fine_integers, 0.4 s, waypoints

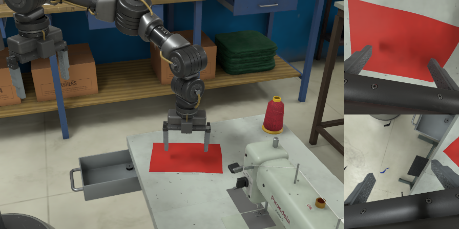R 449 87 453, 0 0 -100, 0 100 0, 110. L 597 440 142, 0 -1 -100, 79 61 0, 110. Camera 1221 -379 885, -55 66 -52, 77 64 0
44872,8716,45272,-5,-31415,14,11000,59653,44043,14166,13879,28174,-86,11000

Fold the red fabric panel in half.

44878,8673,45283,-4,-31418,11,11000,59792,44052,11463,13919,28214,91,11000
